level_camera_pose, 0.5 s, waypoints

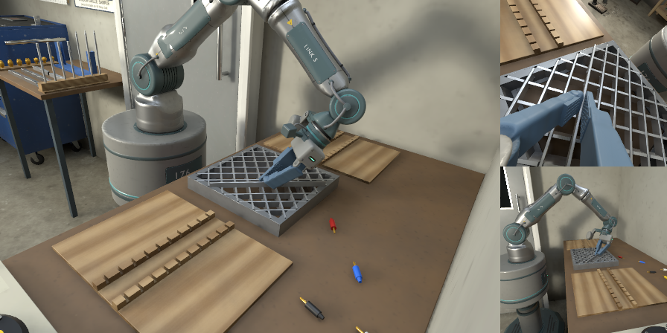R 65 406 689, -64 77 -2, -10 -5 99, 3. Base. Camera 1273, 3 47 88, 100 -6 0
R516601422436577498490495599003 B500500500

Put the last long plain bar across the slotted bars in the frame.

R516603422435576497490495599000
